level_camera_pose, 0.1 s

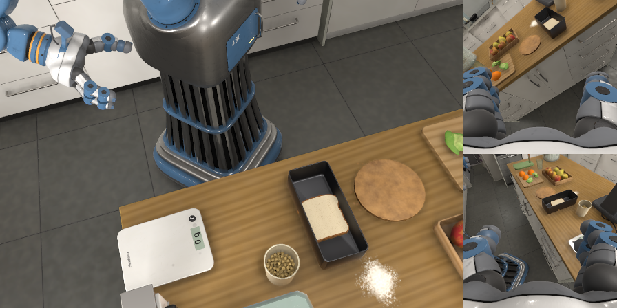R -266 561 541, 91 41 -10, -16 12 -98, 100, tips 0 -63 117, 15 60 118, -15 60 118. L 205 645 868, 7 45 -89, -92 38 13, 115, tips 0 72 116, 15 -71 117, -15 -71 117. Camera 900, -5 85 52, 100 6 0
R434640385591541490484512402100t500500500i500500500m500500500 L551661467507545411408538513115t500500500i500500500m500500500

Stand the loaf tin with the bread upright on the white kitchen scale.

R441644382589544490483512402083t500510499i500490499m500490499
